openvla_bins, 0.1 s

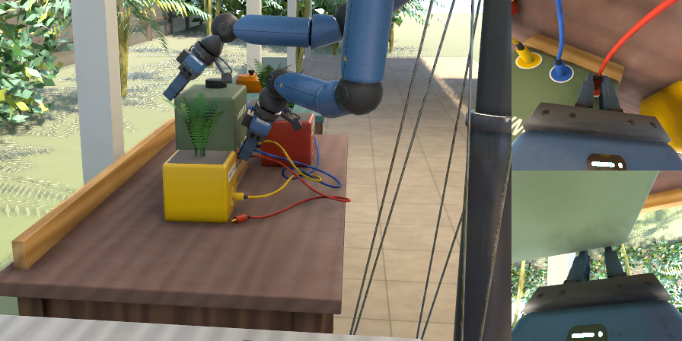R -221 -203 1882, -65 71 28, -13 26 -96, 30. L -28 -46 1894, -41 76 50, -12 49 -86, 16. Base. Camera 1361, -1 -97 -26

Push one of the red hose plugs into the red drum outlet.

124 122 127 128 128 128 81 131 129 128 126 129 126 0 128 128 128
